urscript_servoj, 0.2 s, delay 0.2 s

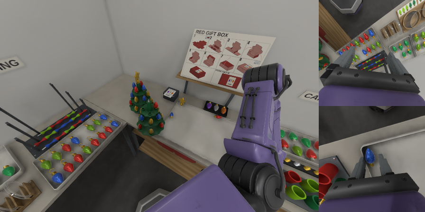R joints 129 43 -69 129 106 -40 -96, 47 -527 38, -1 1 -100, 88 47 0, 40. L joints 168 44 16 89 -10 -110 34, 475 400 425, 0 0 -100, 21 98 0, 94. Torso joints 753. Base. Head -28 46. Camera 121 -38 711, 61 -32 -72, -47 -88 0
servoj([2.2580, 0.7466, -1.2021, 2.2482, 1.8524, -0.6982, -1.6833]) # right
rq_move(147) # right
servoj([2.9298, 0.7689, 0.2789, 1.5483, -0.1690, -1.9147, 0.5916]) # left
rq_move(0) # left
set_torso([0.753])
set_base([0.000, 0.000, 0.0000])
set_head([-0.4870, 0.8026])

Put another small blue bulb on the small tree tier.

servoj([2.2658, 0.7161, -1.1702, 2.2697, 1.8642, -0.6678, -1.6813]) # right
servoj([2.9281, 0.7674, 0.2798, 1.5474, -0.1684, -1.9144, 0.5919]) # left
set_base([0.000, 0.000, 0.0005])
set_head([-0.4866, 0.8001])
